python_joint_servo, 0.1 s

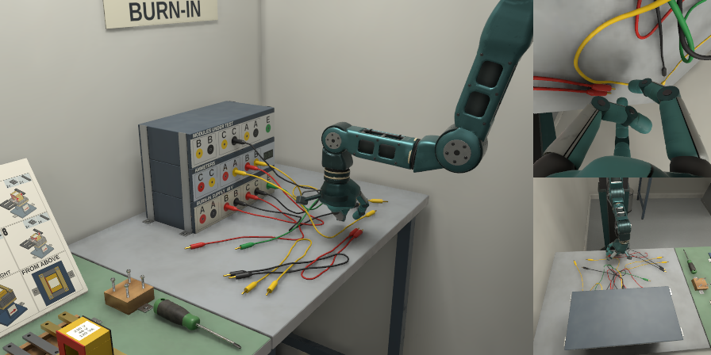R joints -6 6 89 3 -94 90, 421 -48 893, 7 -60 -80, 8 -79 60, 29, tips 0 30 106, 17 10 153, -17 10 153. Torso joints 836. Base. Camera -129 1079 1441, 55 -77 -34, -82 -58 -1
arm.servo_j([-0.102, 0.103, 1.545, 0.053, -1.647, 1.570])
arm.gripper.move(0.029)
arm.move_thumb(0.000, 0.030, 0.106)
arm.move_index(0.017, 0.010, 0.153)
arm.move_middle(-0.017, 0.010, 0.153)
torso.move(0.836)
base.move(0.000, 0.000, 0.000)

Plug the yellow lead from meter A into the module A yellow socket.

arm.servo_j([0.044, 0.124, 1.535, 0.060, -1.661, 1.533])
arm.move_middle(-0.017, 0.009, 0.153)
